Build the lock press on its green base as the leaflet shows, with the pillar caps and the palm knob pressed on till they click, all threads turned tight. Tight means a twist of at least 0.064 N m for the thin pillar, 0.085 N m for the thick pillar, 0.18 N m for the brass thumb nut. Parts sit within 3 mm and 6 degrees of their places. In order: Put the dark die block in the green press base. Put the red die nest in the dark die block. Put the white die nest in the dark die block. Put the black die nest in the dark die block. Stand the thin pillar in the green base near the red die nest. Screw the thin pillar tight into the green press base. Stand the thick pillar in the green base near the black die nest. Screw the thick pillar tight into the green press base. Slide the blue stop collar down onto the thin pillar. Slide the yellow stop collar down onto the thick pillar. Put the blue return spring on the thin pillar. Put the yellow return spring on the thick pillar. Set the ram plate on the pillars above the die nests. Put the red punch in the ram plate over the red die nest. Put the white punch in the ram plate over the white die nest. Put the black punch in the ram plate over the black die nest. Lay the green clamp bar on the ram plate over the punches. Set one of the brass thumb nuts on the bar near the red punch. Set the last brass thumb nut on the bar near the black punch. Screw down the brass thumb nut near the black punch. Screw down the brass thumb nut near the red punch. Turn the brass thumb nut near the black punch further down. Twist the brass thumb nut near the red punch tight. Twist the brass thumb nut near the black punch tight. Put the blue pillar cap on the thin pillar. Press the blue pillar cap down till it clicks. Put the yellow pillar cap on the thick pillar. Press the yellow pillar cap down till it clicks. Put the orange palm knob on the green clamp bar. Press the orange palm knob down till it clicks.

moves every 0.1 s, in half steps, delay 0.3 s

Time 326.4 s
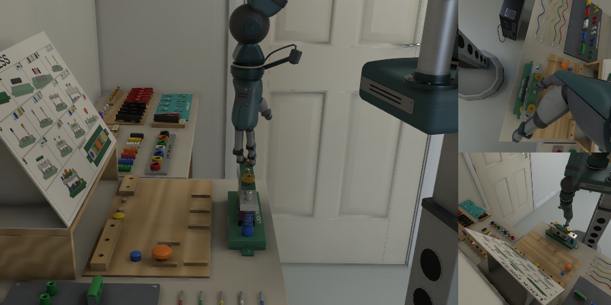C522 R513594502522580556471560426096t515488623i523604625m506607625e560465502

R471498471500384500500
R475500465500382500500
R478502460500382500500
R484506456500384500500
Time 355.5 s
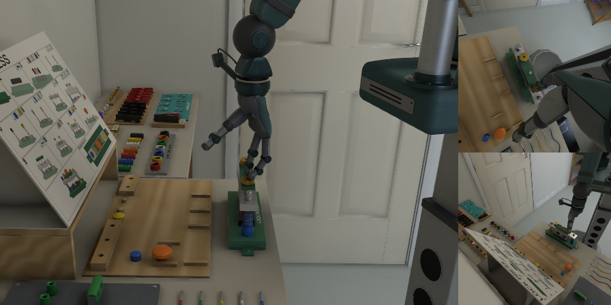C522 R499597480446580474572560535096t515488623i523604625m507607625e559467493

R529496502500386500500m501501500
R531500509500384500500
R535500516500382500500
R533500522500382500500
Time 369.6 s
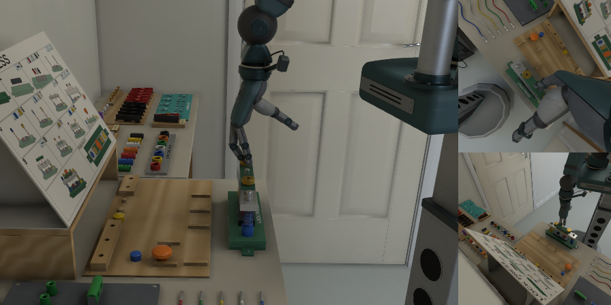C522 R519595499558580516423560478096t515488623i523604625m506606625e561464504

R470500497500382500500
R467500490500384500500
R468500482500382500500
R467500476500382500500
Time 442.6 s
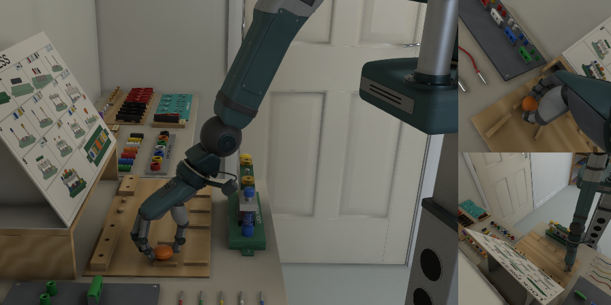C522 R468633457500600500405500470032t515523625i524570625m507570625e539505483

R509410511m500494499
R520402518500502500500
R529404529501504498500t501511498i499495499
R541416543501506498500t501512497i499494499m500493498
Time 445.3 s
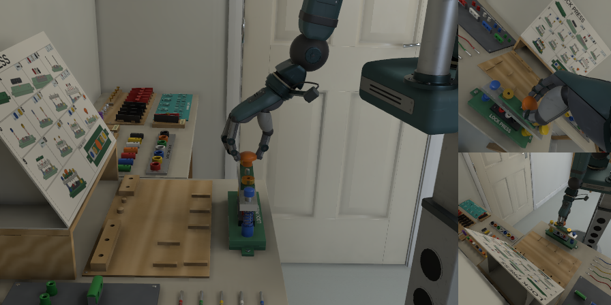C522 R508601497500600500400500494030t515525624i524569625m507569626e561463504

R502512501
R500514500
R499508502
R499502502
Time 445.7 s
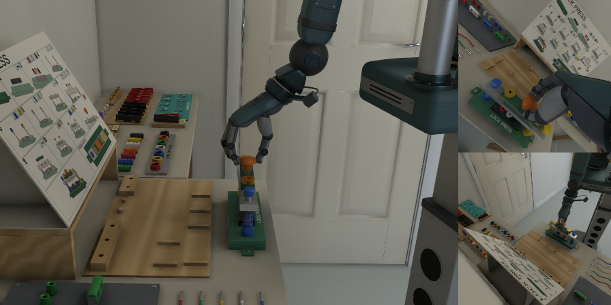C522 R508603497500600500400500494030t515525624i524569625m507569626e559465504

hold
hold
Rt500506499i500497499m500497499
Rt500501500i500500501m500500501
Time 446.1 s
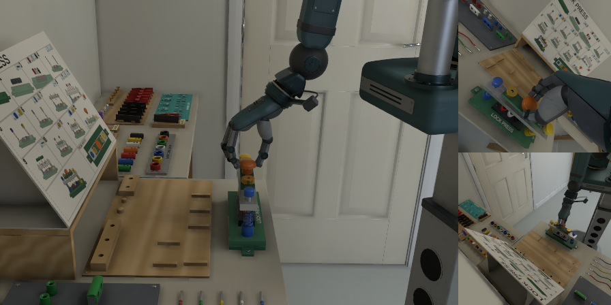C522 R508605497500600500400500494030t516525624i524569625m507569625e558467504

Rt500498500i500502500m500502500
Rt500496500i500504500m500504500
Rt499492500i500508499m500509499
hold
Ri500504500m500505500
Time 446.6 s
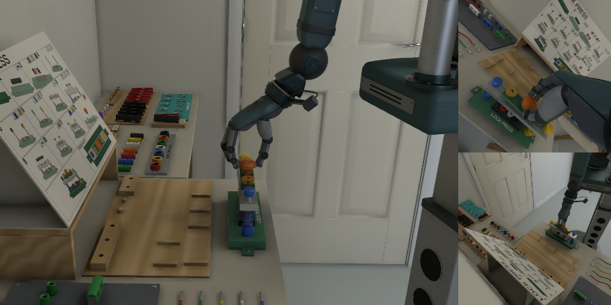C522 R508605497500600500400500494032t516523624i524570626m507570626e558467504

Rm500501500
hold
hold
R502490501
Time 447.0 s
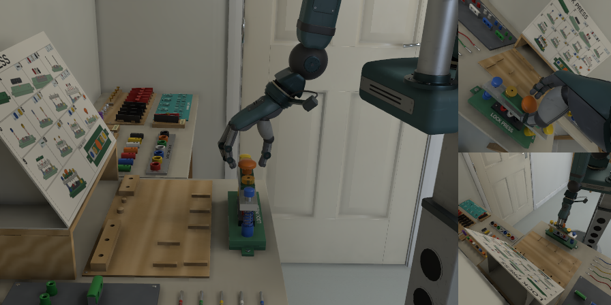C522 R508605497500600500400500494047t515516624i524578625m507579625e558467504

R502474501
R512470501
R531480501
R539496501
R533506501
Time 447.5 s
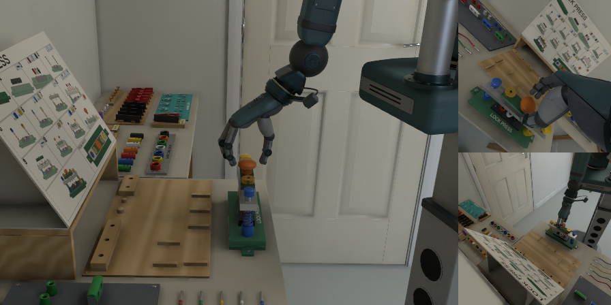C522 R508603497500600500400500494048t515515624i524578625m507578625e560465504

R520514502
R508518500
R504522499
R504528501
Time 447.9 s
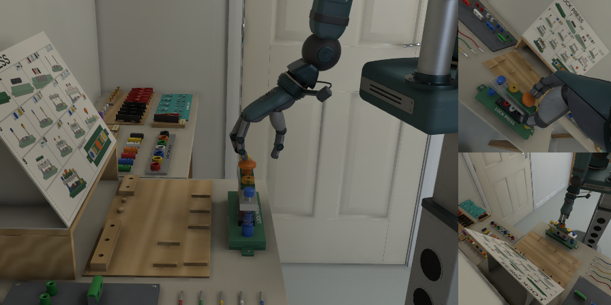C522 R515601497500600500400500494048t515515624i524578625m507578625e563462504

R504532501
Rm499500501
R508518502i500502501
R506500502m500502502
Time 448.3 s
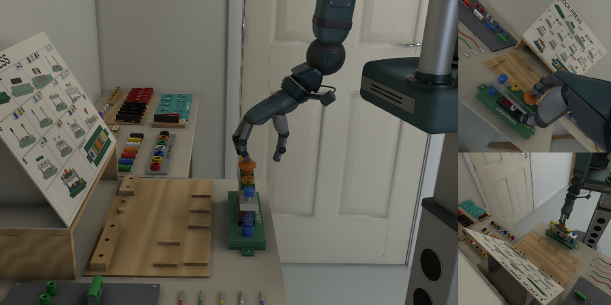C522 R515602497497600500400497494047t515515624i524577625m507578624e561464504

R495490503
R475488501i500501501
R465494498m500499500
R465508498i500499500
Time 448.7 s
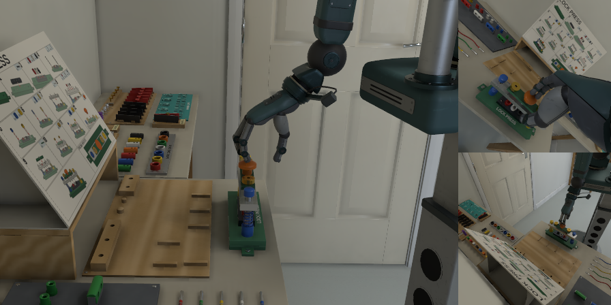C522 R516602497498600500400498494048t515515624i524578625m506578625e562463504

R477520500
R490526499
R498522499
R500510500t500501500
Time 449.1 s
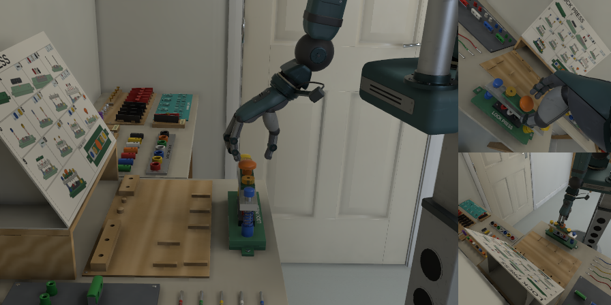C522 R510601497500600500400500494048t515515624i524579626m506578626e562463504

hold
hold
Rt500505500i500495500m500494500
hold
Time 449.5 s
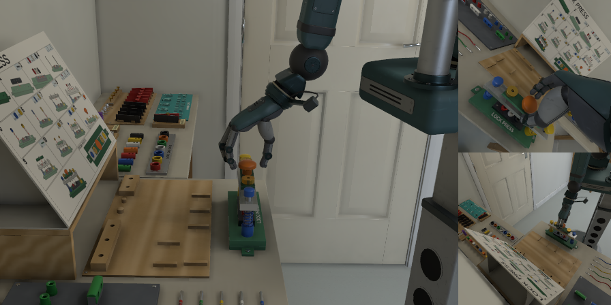C522 R509605497500600500400500494047t515515624i524578626m506578626e558467504

Rt500505500i500494500m500494500
Rt500504500i500494500m500494500
Rt500504500i500494500m500494500
Rt500504500i500499500m500494500
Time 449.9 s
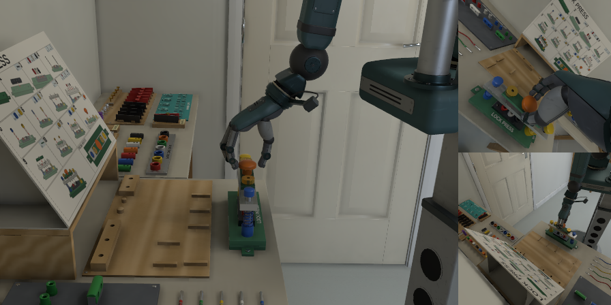C522 R509605497500600500400500494039t515520624i524573626m506573626e558467504

Rt500501500m500499499
Rt500505499i500496499m500497498
Rt500509498i499493499m500495498
Rm500494498
Rt500509498m500493498
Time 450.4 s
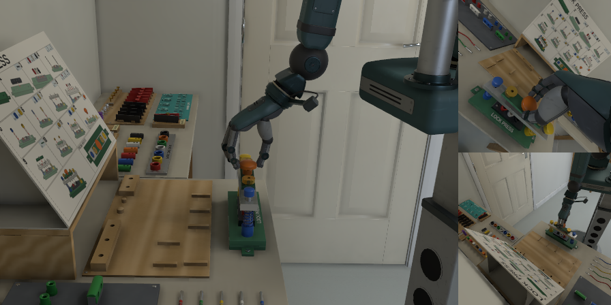C522 R509605497500600500400500494032t515523625i524570626m506569626e558467504

R502498501i499493498
R502494501t501509498
Rt501510498
Rt501512497
Rt501514497i499493499m500493498
hold
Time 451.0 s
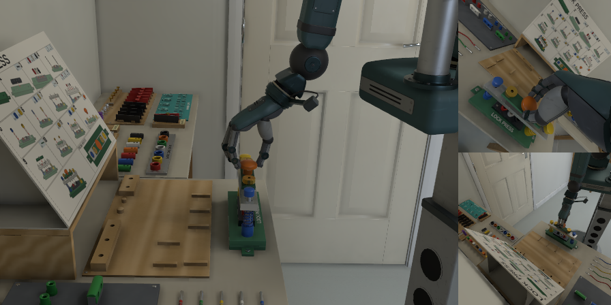C522 R509605497500600500400500494030t515523624i524568625m507568625e558467504

Rt501513497
hold
hold
hold
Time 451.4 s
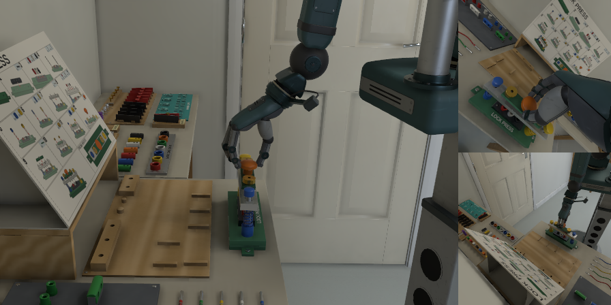C522 R509605497500600500400500494029t515524624i524568626m507568626e558466504

hold
Rt500507499i500496499m500496499
Rt500499500i500499500m500499500
Rt500498500i500502500m500502500
Rt500496500i500505500m500504500
Rt500490499i499512499m500512499
Rt500482500i499521499m500522499
Rt500485500i500516499m500518499
Rt500491500i500509500m500510500
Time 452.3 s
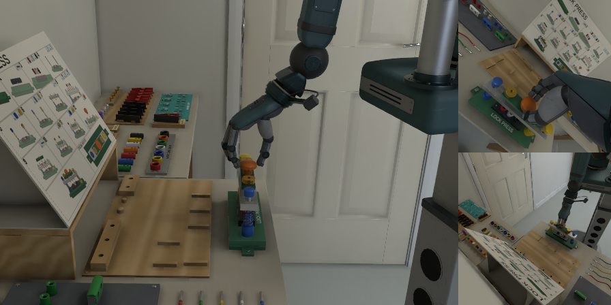C522 R509604497500600500400500494034t515521624i524571626m507570626e558466504

hold
hold
hold
hold
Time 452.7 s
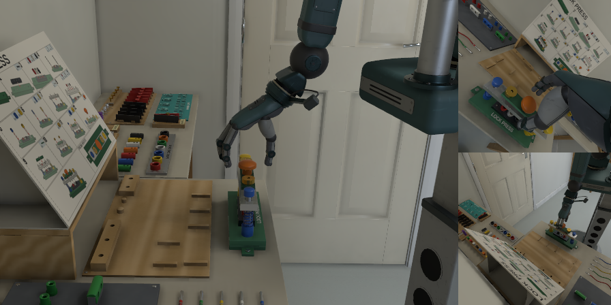C522 R509604497500600500400500494070t515505624i524589625m507590625e558466504

R500488500
R500470500
R502446501
R501424502
R502410507500502500500
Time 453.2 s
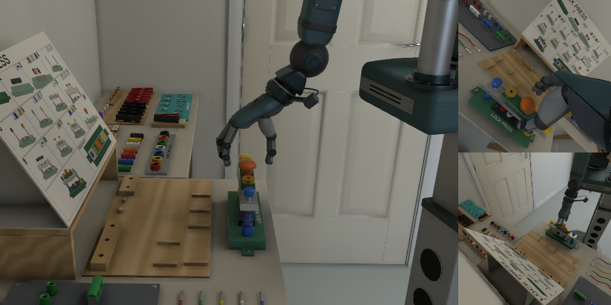C522 R509603497500600500400500494071t515504624i524590626m507590626e559466504

R503408509
R506414521499506496500
R510428538500510494500
R511454549500512494500
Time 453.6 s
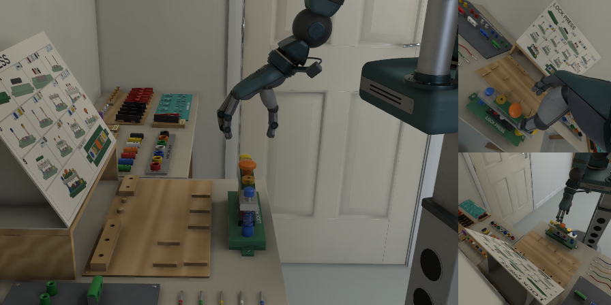C522 R509587498500600500400500494071t515504624i524590626m507590626e572455505

R511490549500512494500
R508508538499510496500
R503508520
hold
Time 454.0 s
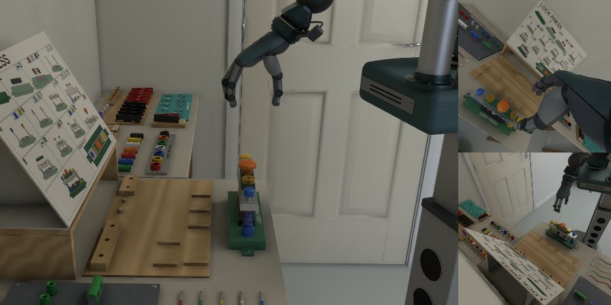C522 R511574505504600500400504502071t515504624i524590626m507590626e588448508

hold
hold
hold
hold
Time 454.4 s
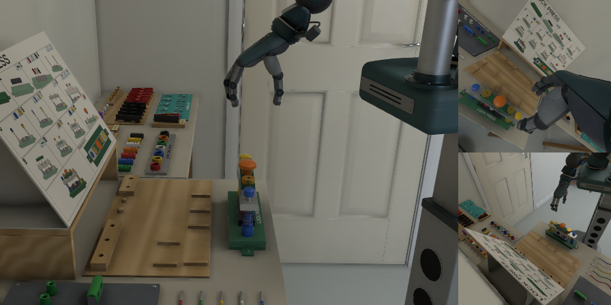C522 R512575509505600500400505505071t515504624i524590626m507590626e587448509

hold
hold
hold
hold
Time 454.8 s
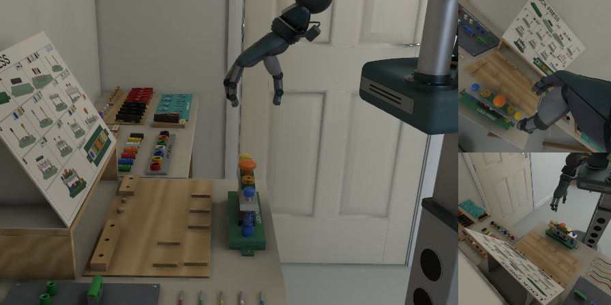C522 R512575509505600500400505505071t515504624i524590626m507590626e587448509

hold
hold
hold
hold
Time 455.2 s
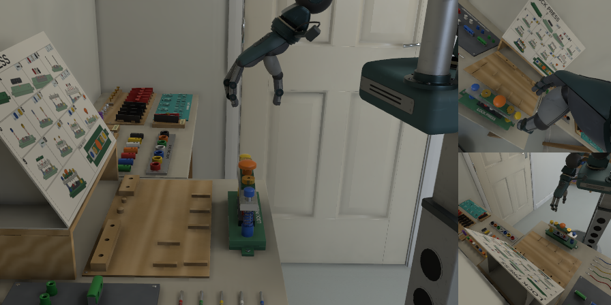C522 R512575509505600500400505505071t515504624i524590626m507590626e587448509

done
